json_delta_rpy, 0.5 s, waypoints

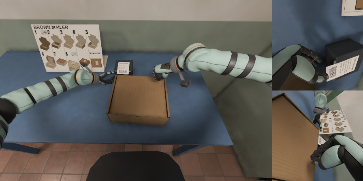R 476 -120 187, 17 -2 -99, 44 90 5, 0, tips 12 34 103, 18 42 105, 3 41 105. L 604 124 83, 58 -81 -5, 3 -4 100, 29, tips 13 -18 105, 17 -60 105, 3 -60 105. Base. Head -2 49. Camera 119 -2 592, 58 -2 -81, -3 -100 0

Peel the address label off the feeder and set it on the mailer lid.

{"right": {"position": {"x": 0.1, "y": -0.3, "z": -0.5}, "thumb": {"thumb_x": 0.0, "thumb_y": 2.2, "thumb_z": -0.4}, "index": {"index_x": 0.4, "index_y": -1.4, "index_z": -0.2}, "middle": {"middle_x": -0.2, "middle_y": -1.0, "middle_z": -0.6}}, "left": {"position": {"x": 17.6, "y": -24.7, "z": -8.1}, "rotation": {"roll": 0.0, "pitch": 0.1, "yaw": 0.3}, "thumb": {"thumb_x": 0.2, "thumb_y": 0.0, "thumb_z": 0.1}, "middle": {"middle_x": 0.0, "middle_y": -0.1, "middle_z": 0.0}}, "head": {"pan": 0.1, "tilt": -0.1}}
